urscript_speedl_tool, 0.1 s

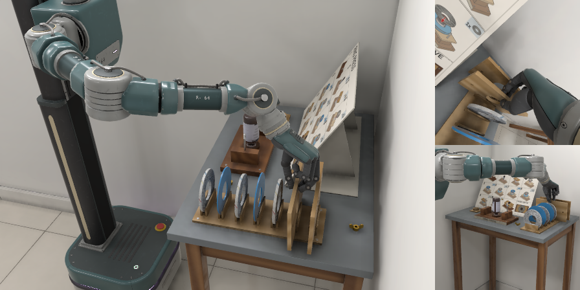R 155 641 766, -7 97 -25, 96 0 -29, 8, tips 15 31 125, 24 52 126, 6 55 125, -10 40 66, -22 39 59. Base. Camera 1540, -3 56 83, 100 5 0

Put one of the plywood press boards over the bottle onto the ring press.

speedl(in_tool([0.000, 0.000, 0.000, 0.00, 0.00, 0.00]), a=5)
rq_move(255)
set_thumb([0.000, 0.000, 0.000])
set_index([0.000, 0.000, 0.000])
set_middle([0.000, -0.016, 0.000])
set_ring([0.000, 0.000, 0.000])
set_little([0.000, 0.000, 0.000])
set_base([0.000, 0.000, 0.00])
